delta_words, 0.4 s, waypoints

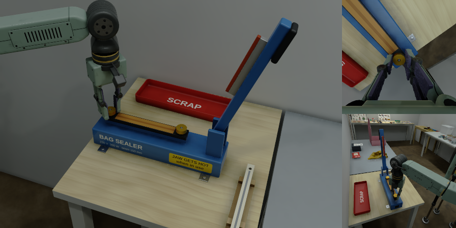R -139 631 795, 0 100 0, -86 0 -52, 26. Base. Camera 736, 2 63 77, 100 -3 0

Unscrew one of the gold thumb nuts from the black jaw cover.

R right 0 ccw 48 close 9 B499500500
